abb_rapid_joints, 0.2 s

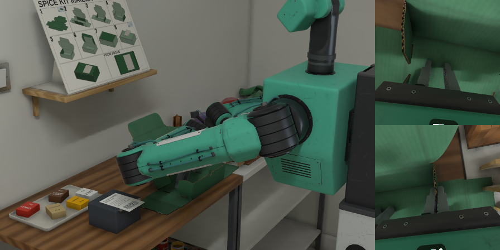R joints 58 47 -75 118 43 -83 68, 566 -198 873, 43 -1 -90, 1 -100 1, 3. L joints 67 13 -90 99 52 -88 88, 535 -49 837, 27 0 -96, 2 -100 1, 26. Torso joints 647. Base. Camera -468 1474 1652, 51 -80 -31, -84 -54 1
T_ROB_R: MoveAbsJ [57.6,47.0,-74.7,117.9,42.6,-82.9,68.1], vmax, fine, tool0;
T_ROB_R: g_MoveTo 3.1;
T_ROB_L: MoveAbsJ [67.4,12.9,-89.8,98.9,51.9,-87.6,87.9], vmax, fine, tool0;
T_ROB_L: g_MoveTo 25.9;
Set_torso [646.9];
Set_base [0.0,0.0,0.0];

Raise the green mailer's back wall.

T_ROB_R: MoveAbsJ [56.1,47.5,-75.3,119.2,42.1,-82.5,68.6], vmax, fine, tool0;
T_ROB_R: g_MoveTo 5.1;
T_ROB_L: MoveAbsJ [66.8,13.0,-90.1,98.3,51.4,-86.7,87.8], vmax, fine, tool0;
T_ROB_L: g_MoveTo 25.8;
Set_torso [646.0];
Set_base [-0.1,0.0,0.0];
